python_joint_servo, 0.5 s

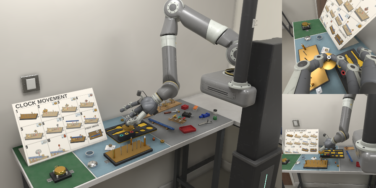R joints -24 57 21 134 4 -63 80, 377 431 1004, 34 71 -61, 91 -40 4, 6, tips 0 -17 175, 30 95 176, 0 13 178, -30 95 176. Torso joints 983. Camera -691 1082 1599, 78 -53 -34, -56 -83 0
arm.servo_j([-0.411, 0.988, 0.365, 2.340, 0.071, -1.106, 1.400])
arm.gripper.move(0.006)
arm.move_thumb(0.000, -0.017, 0.175)
arm.move_index(0.030, 0.095, 0.176)
arm.move_middle(0.000, 0.013, 0.178)
arm.move_ring(-0.030, 0.095, 0.176)
torso.move(0.983)

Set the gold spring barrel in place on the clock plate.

arm.servo_j([-0.531, 0.990, 0.396, 2.230, -0.195, -0.888, 1.357])
arm.gripper.move(0.000)
arm.move_thumb(0.000, -0.007, 0.171)
arm.move_middle(0.000, -0.004, 0.170)
torso.move(0.981)
